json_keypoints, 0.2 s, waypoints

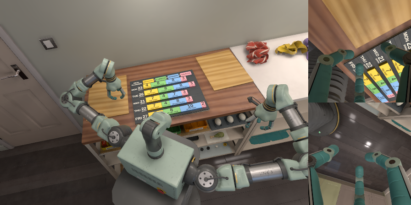R 428 -356 166, 0 0 -100, 56 -83 0, 48, tips 0 -54 147, 18 11 147, -19 10 147. L 288 427 156, 0 0 -100, 81 59 0, 49, tips 0 54 147, 18 -11 147, -18 -11 147. Base. Camera -220 -212 1041, 50 36 -79, 48 -87 -10
{"right": {"points": [428.1, -355.7, 285.9, 409.1, -327.5, 166.0, 447.5, -383.7, 165.9], "thumb": [0.0, -53.9, 146.5], "index": [17.7, 10.8, 146.8], "middle": [-18.7, 10.4, 146.8]}, "left": {"points": [288.2, 427.3, 276.2, 316.2, 447.1, 156.2, 260.6, 406.8, 156.3], "thumb": [0.0, 54.5, 146.8], "index": [18.3, -10.8, 146.5], "middle": [-18.2, -10.8, 146.7]}, "base": [0.0, 0.0, 0.000]}

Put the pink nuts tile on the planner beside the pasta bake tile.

{"done": true}
